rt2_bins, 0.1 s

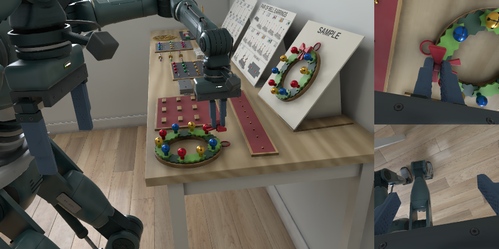R 281 -289 1044, 0 0 -100, 0 -100 0, 110. L 470 123 873, 0 1 -100, -97 -25 0, 12. Base. Camera 503 -670 1253, -13 89 -43, 99 11 -7

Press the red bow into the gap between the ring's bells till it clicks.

0 128 128 128 128 128 128 0 126 127 127 128 128 128 240 128 128 128
